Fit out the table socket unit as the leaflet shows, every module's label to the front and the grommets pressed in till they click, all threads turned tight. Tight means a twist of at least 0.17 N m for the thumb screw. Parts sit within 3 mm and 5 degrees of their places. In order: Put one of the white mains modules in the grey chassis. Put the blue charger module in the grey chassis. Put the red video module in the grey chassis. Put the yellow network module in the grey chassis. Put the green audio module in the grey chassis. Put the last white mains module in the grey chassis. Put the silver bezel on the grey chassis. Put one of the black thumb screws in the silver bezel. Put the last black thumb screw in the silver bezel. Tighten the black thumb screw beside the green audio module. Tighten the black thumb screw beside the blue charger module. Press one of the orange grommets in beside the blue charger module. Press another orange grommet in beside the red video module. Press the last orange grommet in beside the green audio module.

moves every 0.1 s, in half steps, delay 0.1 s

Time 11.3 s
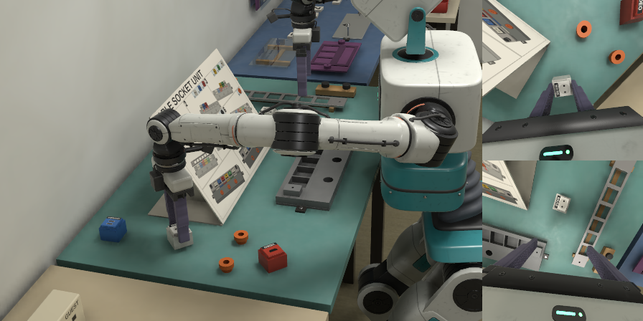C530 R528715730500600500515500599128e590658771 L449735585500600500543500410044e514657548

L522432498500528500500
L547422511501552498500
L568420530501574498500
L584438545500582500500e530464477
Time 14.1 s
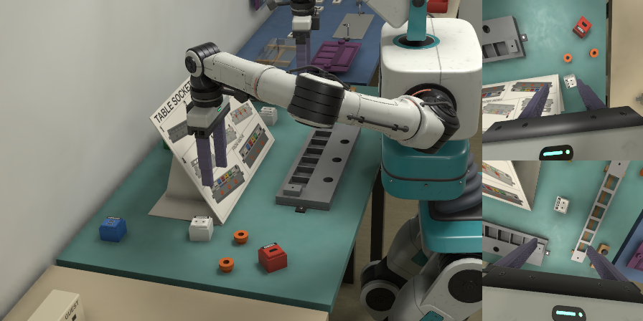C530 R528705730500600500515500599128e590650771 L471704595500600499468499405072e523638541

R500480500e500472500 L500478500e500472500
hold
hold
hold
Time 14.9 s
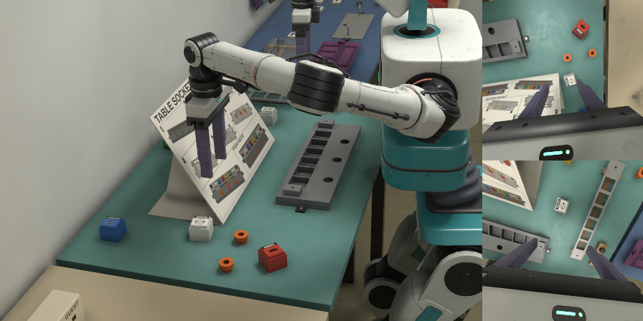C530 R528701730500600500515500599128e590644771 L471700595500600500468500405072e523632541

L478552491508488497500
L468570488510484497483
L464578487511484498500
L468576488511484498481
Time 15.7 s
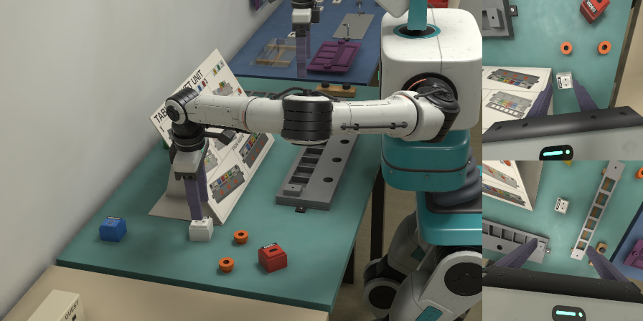C530 R528701730500600500515500599128e590644771 L461726591502599511485511402053e518646538

L500506500
hold
hold
L502500501
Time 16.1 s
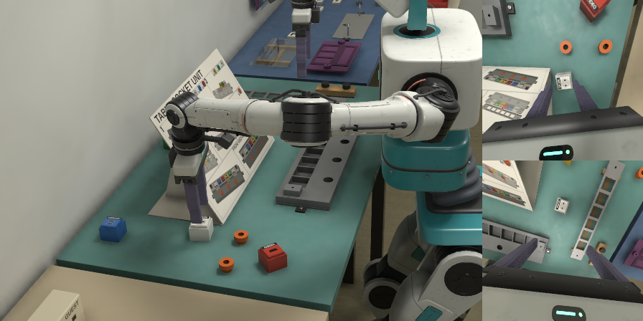C530 R528701730500600500515500599128e590644771 L461727591502599511485511402053e518646538

hold
L500500500
hold
L500510500
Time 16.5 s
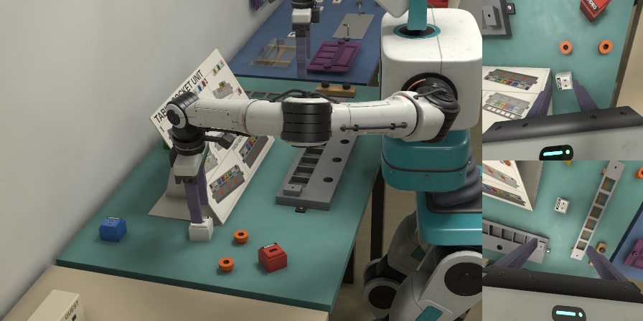C530 R528701730500600500515500599128e590644771 L461727591502599511485511402053e518646538

L500520500502498501500
L500532500e498506499
L500540500
L499534502
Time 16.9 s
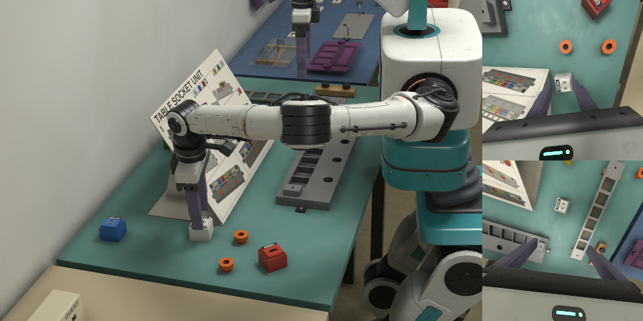C530 R528701730500600500515500599128e590644771 L461733591501599512485512402053e517648538

L499522502500500500460
L500508500500500500460
L500502500500500500460
hold
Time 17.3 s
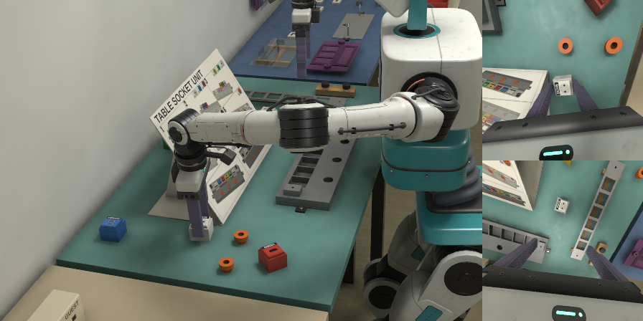C530 R528701730500600500515500599128e590644771 L461736591502599512485512402046e517649538

L500500500500500500490
L500500500500500500490
L500500500500500500490
hold
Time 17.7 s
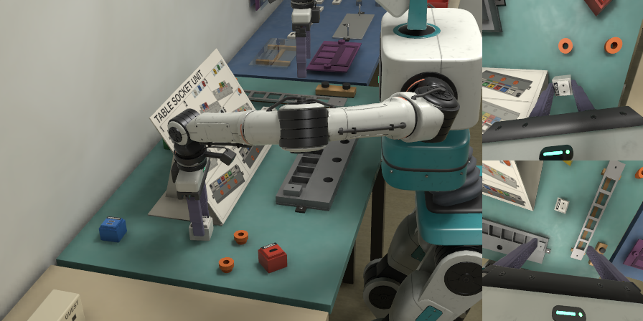C530 R528701730500600500515500599128e590644771 L461736591502599512485512402045e517649538

hold
hold
hold
L500492500
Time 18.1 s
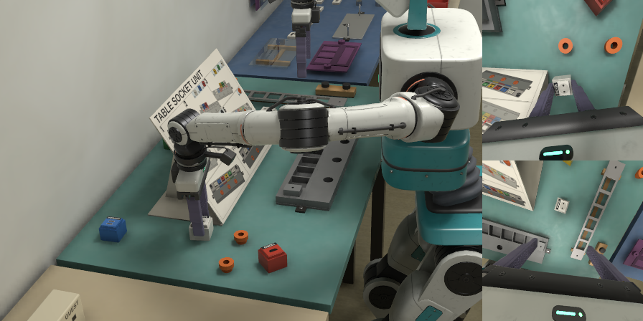C530 R528701730500600500515500599128e590644771 L461736591502599512485512402045e517649538

L501482498
L503466497500504500500
L508454495500510500500
L520446503500520500500
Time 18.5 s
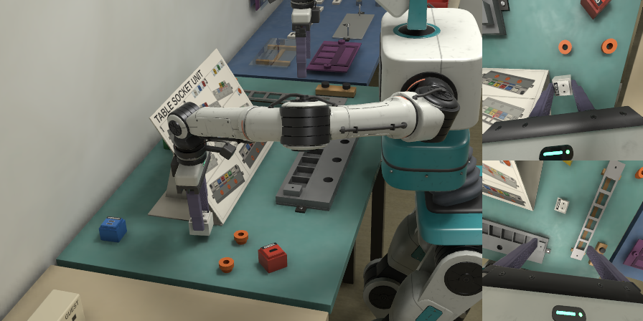C530 R528701730500600500515500599128e590644771 L461731591502599512483512402045e517648538

L533442515500530500500
L541444526499536497500
L548448537499542497500
L559458552500554500500
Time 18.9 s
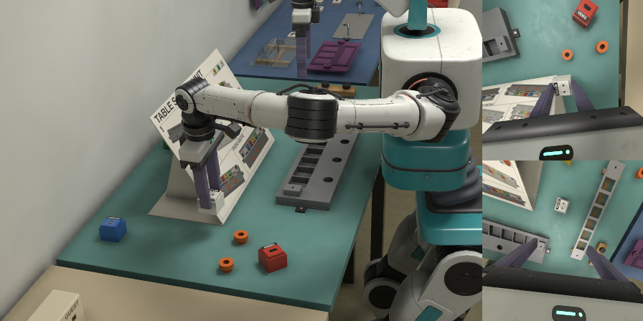C530 R528701730500600500515500599128e590644771 L469719595505599511461511409045e520643536

L573470566500564500500e497476518
L583482574501572498500e491478529
L588490578501578498500
L591496577501582498500
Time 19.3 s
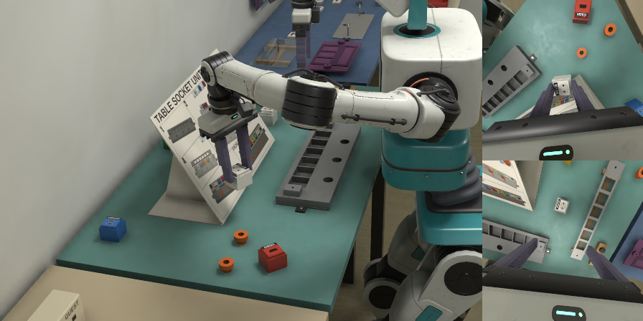C530 R528701730500600500515500599128e590644771 L486713609509599507421511439045e519638540

L591500575501582498500
L592506573501580498500
L590514568501576498500e477496560
L577530557501564498500e478504558
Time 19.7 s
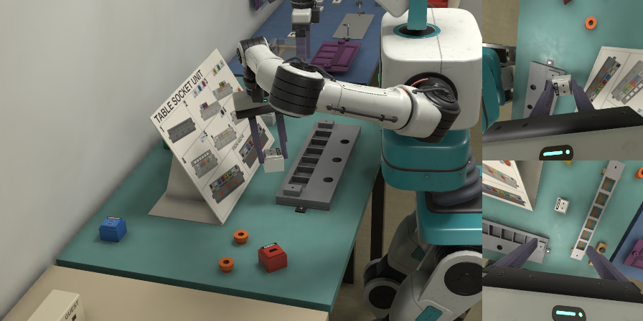C530 R528701730500600500515500599128e590644771 L506714625511599500401511497045e515637551

L560546544501548498500e479514550
L538548529503530499500e485518535
L521542517503516499500
L508532507
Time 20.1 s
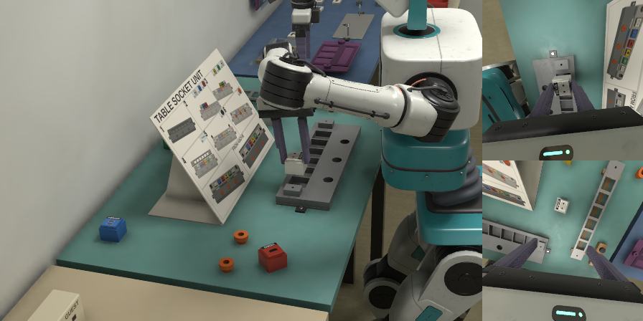C530 R528701730500600500515500599128e590644771 L517723634511599496405512528045e510639562

L502524501500502500500
L500518500
L500512500
L500506500
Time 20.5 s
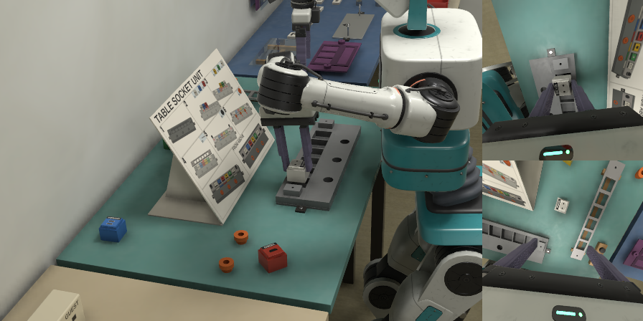C530 R528701730500600500515500599128e590644771 L518728634511599496406512530045e509642564

L498502499
hold
hold
L500500500
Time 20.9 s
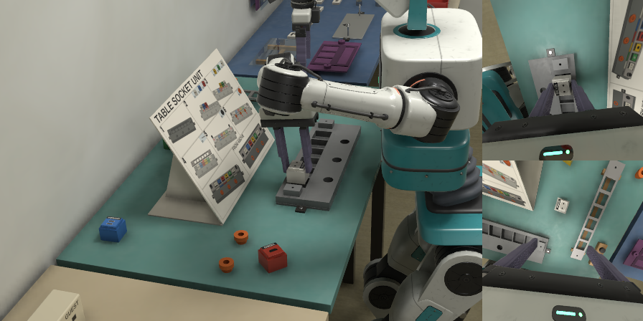C530 R528701730500600500515500599128e590644771 L518728634511599496405512530045e509642564

hold
hold
L500504500
L501508498
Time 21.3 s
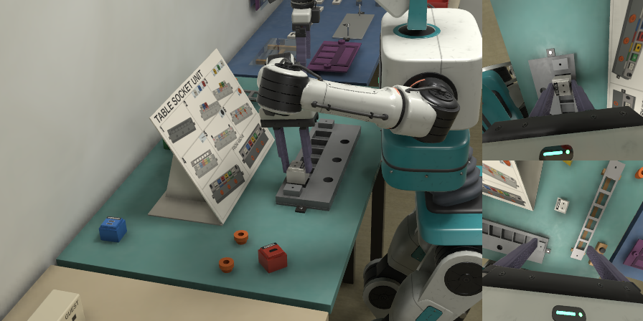C530 R528701730500600500515500599128e590644771 L518728634511599496405512530045e509642564

L501510498
L499510497
L500510500
L500510500
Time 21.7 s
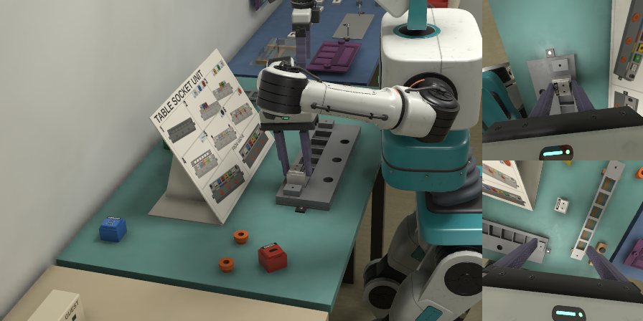C530 R528701730500600500515500599128e590644771 L518731634511599496405512530045e509643564

L500510500
L500508500
L500508500
L500510500
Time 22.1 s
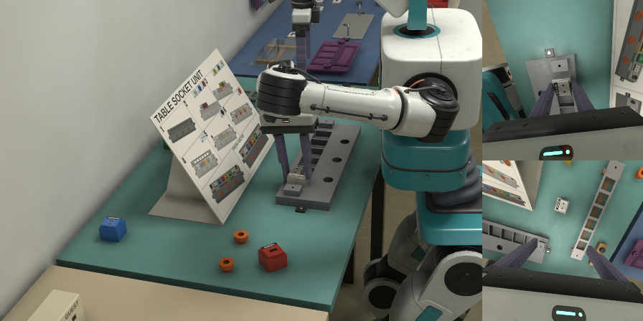C530 R528701730500600500515500599128e590644771 L518733634511599496405512530045e508644564

L500510500
L500510500500500500512
hold
hold
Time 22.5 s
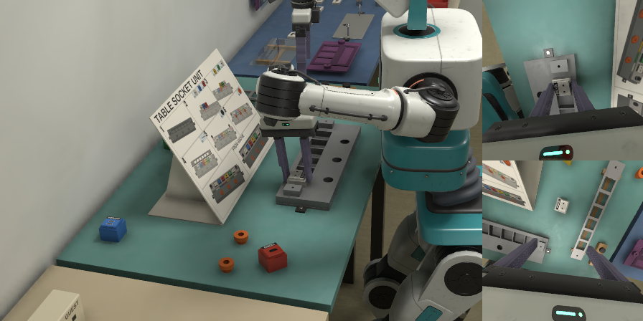C530 R528701730500600500515500599128e590644771 L518735634511599496405512530045e508646565

hold
hold
hold
L500484500
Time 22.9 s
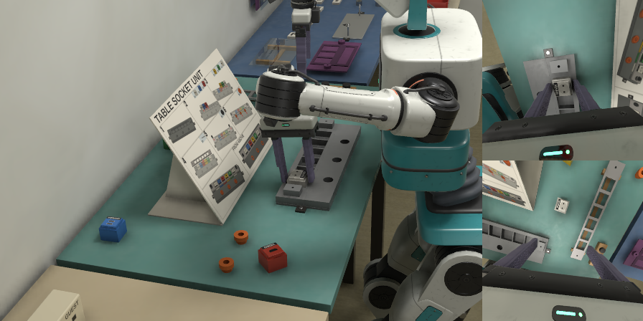C530 R528701730500600500515500599128e590644771 L518735634511599496405512530057e508646565

L496464499500498500500
L483442489503492499500
L464428476504484500503
L440428460508474501500
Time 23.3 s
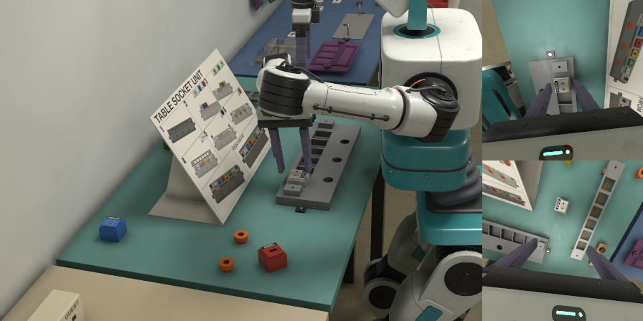C530 R528701730500600500515500599128e590644771 L515726632512599498404512526057e509643562

L420438446511466500504e532486422
L408448437513460501500
L405456434512458502506
L401464433511458504500
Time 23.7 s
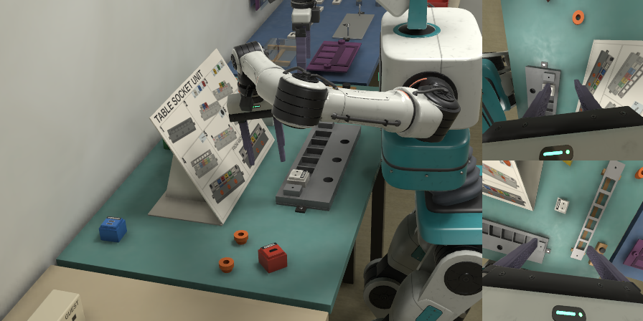C530 R528701730500600500515500599128e590644771 L497712620510599510401510501063e516640545

L400468432511458506500
L398472431509456505500
L396476431508456507500e518502475
L395484432509458510500e513502483
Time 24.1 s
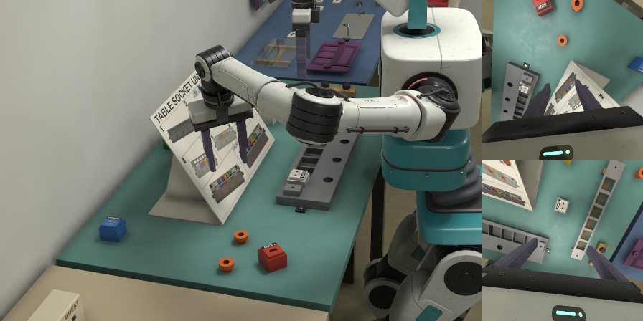C530 R528701730500600500515500599128e590644771 L475705605502598520405508469063e521642535

L392488435509458510504
L386494440509454510500
L380502450508452512506
L375514470505448515500
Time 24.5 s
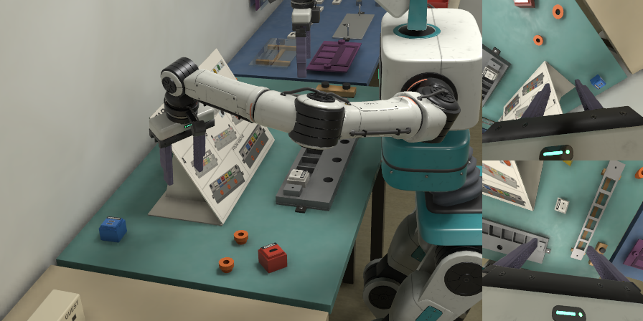C530 R528701730500600500515500599128e590644771 L451703592488596526420506440069e522644533

L371526492504444517500
L374538510506444517500
L381548519504446519503e459518570
L403558523503454516500e464522568
